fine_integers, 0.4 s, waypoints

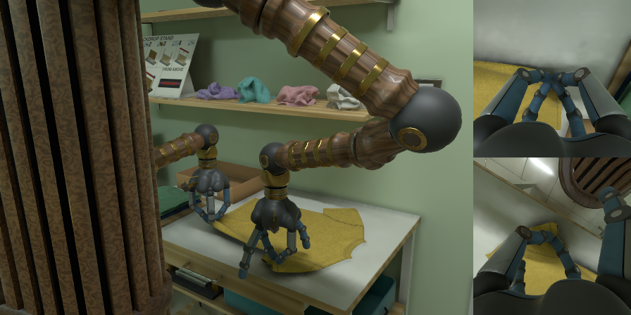R 299 -292 48, 0 0 -100, 52 86 0, 0, tips 0 -10 174, 116 0 177, 0 8 173, -116 0 177. L 484 -10 48, 0 0 -100, -48 88 0, 5, tips 0 12 175, 13 0 174, 1 -12 174, -13 0 174. Base. Camera -640 -568 617, 89 36 -28, 37 -93 -4
29851,-29176,4808,-8438,-30241,-22,0,0,-990,17407,11572,2,17673,-5,780,17303,-11571,7,17690,48413,-1017,4798,7845,-30411,10,494,0,1212,17468,1256,4,17435,57,-1242,17403,-1287,30,17392,0,0,0

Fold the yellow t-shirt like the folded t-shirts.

29545,-29116,4716,-8441,-30238,-16,0,0,346,16485,11616,2,17692,-9,-1319,15762,-11531,7,17708,48149,-886,4812,7847,-30404,7,0,0,-226,16515,-1119,-5,15734,-45,980,15858,942,18,15844,2,0,0
